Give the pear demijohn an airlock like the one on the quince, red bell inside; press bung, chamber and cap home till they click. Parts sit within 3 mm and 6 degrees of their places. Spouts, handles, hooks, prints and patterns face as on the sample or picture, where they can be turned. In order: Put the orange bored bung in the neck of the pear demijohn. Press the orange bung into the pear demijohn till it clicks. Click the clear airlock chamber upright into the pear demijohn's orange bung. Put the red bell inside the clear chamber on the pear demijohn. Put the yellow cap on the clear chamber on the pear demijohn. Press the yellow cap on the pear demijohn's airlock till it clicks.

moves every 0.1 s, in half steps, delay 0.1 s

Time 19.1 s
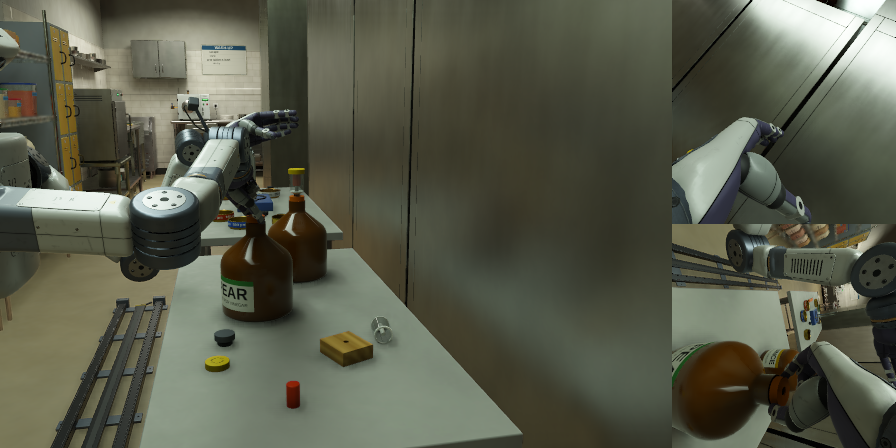C513 R456563564546583530445500584022t514521624i515570625m506545563r490543556l478542551e441544453 L470513593594500465467536413096t515512623i521394624m504394625r487393622l472396602e378596599

hold
R500500500497500501500t502510498i502490498
R500496500t501503500i501497500
R502484501t500499500i500501500
R500474500t499497500i499503500
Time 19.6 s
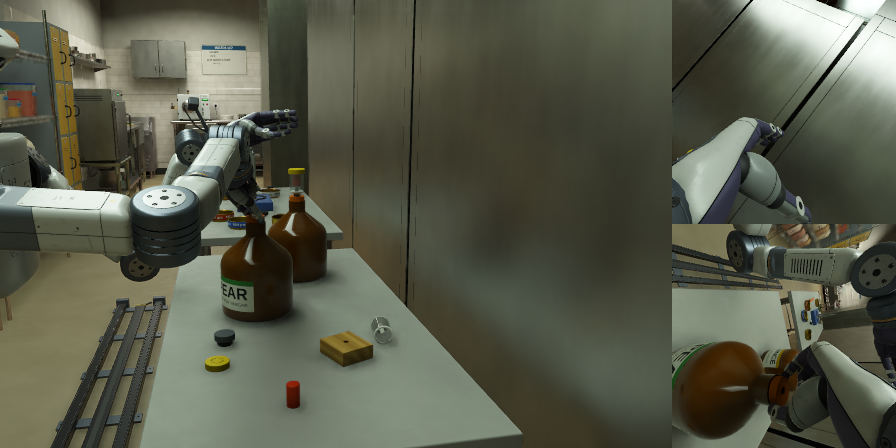C513 R456562564546584529445501584022t515520624i515570626m506545563r490543556l478542551e441543454 L470513593594500465467536413096t515512623i521394624m504394625r487393622l472396602e378596599

R500470500t499495500i499504500
R500478500
R500486500t500499500i500504500m500499503r500499502l500499502
R500496500t501501500m500499507r500499504l501498503
